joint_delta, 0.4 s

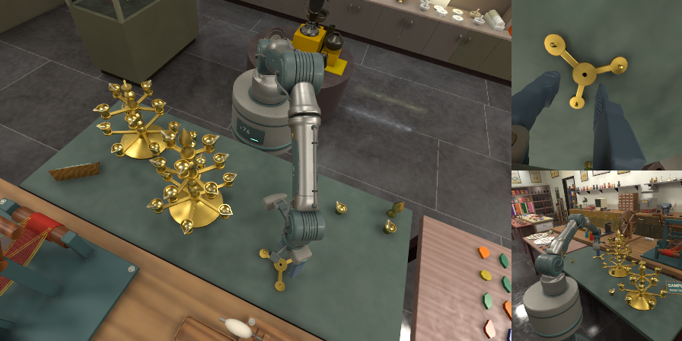R joints -36 58 66 -2 61 -111, 581 398 41, -5 -7 -100, -52 -85 9, 58. Torso joints 158. Base. Camera 921 423 878, -53 -25 -81, -54 84 9

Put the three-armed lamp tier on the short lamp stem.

R502498503500499499500 B500500500
